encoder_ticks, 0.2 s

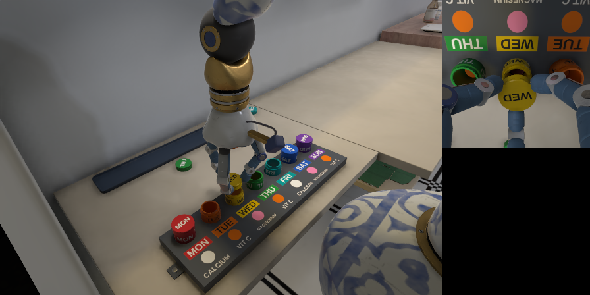R joints -21 21 -9 127 6 32 -52, 408 79 68, 0 0 -100, 50 86 0, 32, tips 0 -23 146, 21 12 146, -22 13 146. Torso joints 511. Base. Camera 132 347 395, 62 -55 -56, -69 -72 -5
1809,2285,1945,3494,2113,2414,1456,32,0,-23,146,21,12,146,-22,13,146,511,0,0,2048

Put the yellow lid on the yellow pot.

1811,2294,1949,3508,2117,2392,1454,18,0,-11,141,5,3,138,-5,4,138,511,0,0,2048
